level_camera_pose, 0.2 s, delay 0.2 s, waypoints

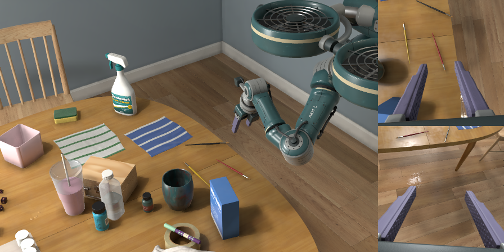R 444 1014 1703, -71 70 -4, -17 -12 98, 80. L 119 1011 1446, -14 88 46, 87 -11 47, 44. Camera 1255, -3 57 82, 100 5 0
R611754676429570496483488598080 L530753612486588546587489547044

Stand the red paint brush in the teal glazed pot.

L532771621474592529574500567026
